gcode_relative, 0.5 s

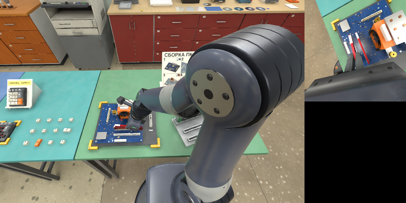R 321 264 113, 2 42 -91, 99 -10 -2, 6. Base. Head 0 52. Camera 15 154 688, 62 0 -79, 0 -100 0

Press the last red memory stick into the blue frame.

G91 G1 X-2.5 Y16.3 Z-38.5 A1.6 B-1.1 C6.8 S0.0
